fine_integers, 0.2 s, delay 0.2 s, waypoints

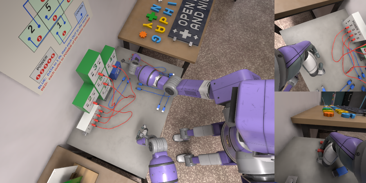R 486 -653 -3, 38 -35 -86, -62 -79 5, 2, tips 18 36 106, 18 63 108, 7 43 74, -10 40 66. L 453 -111 134, -1 -81 -59, -49 -51 70, 12, tips 17 -28 107, 17 -66 108, 6 -44 74, -10 -40 66. Base. Camera 479 26 1094, -2 -36 -93, -100 8 -1
48639,-65273,-292,26886,-9123,7136,209,1808,3590,10612,1782,6286,10811,654,4312,7360,-997,3992,6569,45289,-11150,13354,21436,-5693,2760,1206,1744,-2786,10668,1729,-6616,10794,628,-4369,7407,-988,-4019,6618,0,0,0

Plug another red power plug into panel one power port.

48576,-65274,-474,26896,-9136,7119,0,1806,4100,10252,1888,5470,10448,659,4349,6884,-996,3996,6130,45395,-11166,13332,21438,-5692,2757,1295,1733,-2695,10666,1754,-6640,10813,625,-4381,7429,-970,-4020,6471,19,-11,1
